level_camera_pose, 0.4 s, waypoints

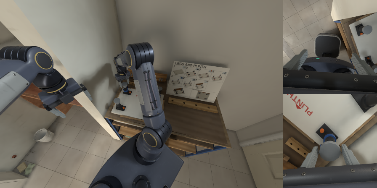R -143 588 561, 0 100 0, -81 0 -58, 57. L -284 361 213, 0 100 0, 69 0 73, 110. Base. Head -46 52. Camera 727, 0 79 61, 100 0 0
R464647390500600500419500442057 L429590303500600500569500573110 B500500500 E500500

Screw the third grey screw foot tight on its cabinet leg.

R464647391500600500500500400057
